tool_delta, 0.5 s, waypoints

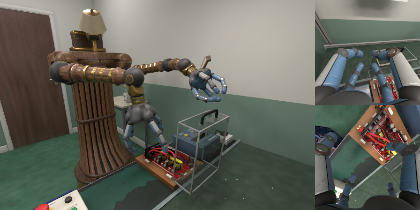R -57 336 632, 13 99 1, 67 -8 -74, 195, tips 0 -118 175, 85 0 179, 0 122 172, -70 0 179. L 267 143 700, 40 44 -80, -39 -71 -59, 42, tips 0 30 179, 31 0 178, 0 -31 179, -30 0 178. Camera 500, 0 26 97, 100 2 0

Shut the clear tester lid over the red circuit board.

R383482469500500500500t500500500i500500500m500501500r500500500 L423576531501499500499t500500500i500500500m500500500r499501500
